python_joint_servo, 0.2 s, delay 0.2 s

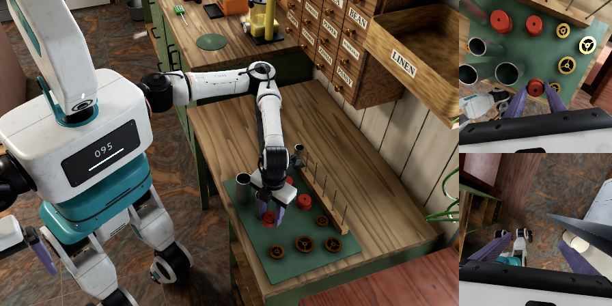R joints -2 123 34 117 -45 99 -125, 300 -310 396, -1 0 -100, -22 -97 0, 128. L joints 81 64 -90 108 -96 84 -42, 427 316 101, 0 0 -100, 100 6 0, 46. Torso joints 313. Base. Camera 852 -265 1128, -49 48 -72, 71 70 -2
right.servo_j([-0.029, 2.148, 0.602, 2.042, -0.793, 1.729, -2.189])
right.gripper.move(0.128)
left.servo_j([1.419, 1.118, -1.567, 1.893, -1.674, 1.468, -0.732])
left.gripper.move(0.046)
torso.move(0.313)
base.move(0.000, 0.000, 0.000)

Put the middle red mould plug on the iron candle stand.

right.servo_j([-0.027, 2.148, 0.602, 2.043, -0.792, 1.730, -2.187])
left.servo_j([1.483, 1.234, -1.511, 1.971, -1.605, 1.563, -0.776])
left.gripper.move(0.037)
